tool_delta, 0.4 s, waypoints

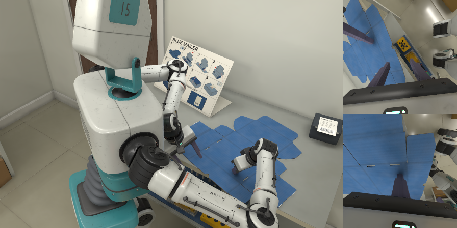R 267 932 834, -20 88 43, -91 0 -42, 0. L 85 897 854, 38 91 18, -82 42 -39, 72. Base. Camera 951, 0 61 79, 100 -1 0

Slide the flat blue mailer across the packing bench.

R508467474503509494500 L471489484493500497460 B500500500
